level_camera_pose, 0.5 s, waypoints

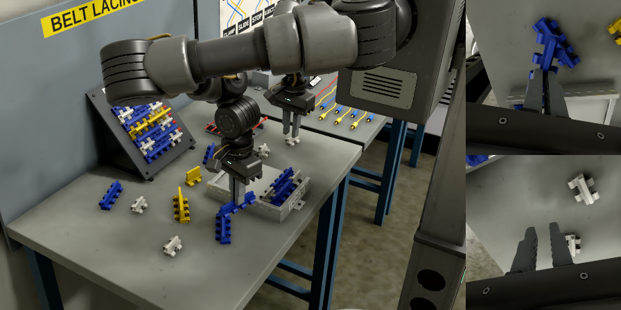R 159 723 1248, 0 100 0, -78 0 63, 18. L 10 721 944, 0 100 0, -65 0 76, 5. Base. Camera 815, 0 54 84, 100 0 0
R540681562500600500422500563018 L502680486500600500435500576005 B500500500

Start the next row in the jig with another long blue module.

R545688584500600499427500568018 L518683513500600500416500555000
